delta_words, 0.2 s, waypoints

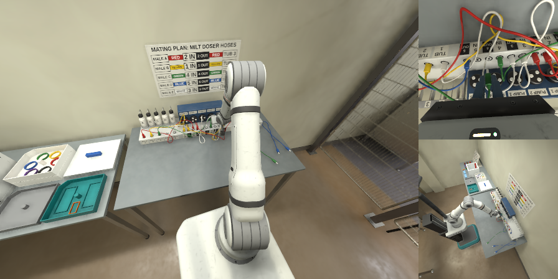R 54 621 754, -15 70 70, -98 0 -20, 13. Base. Head -17 47. Camera 747, 0 73 68, 100 0 0

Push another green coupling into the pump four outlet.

R left 6 down 19 away 20 tipaway 1 close 13 B500500500 E500499
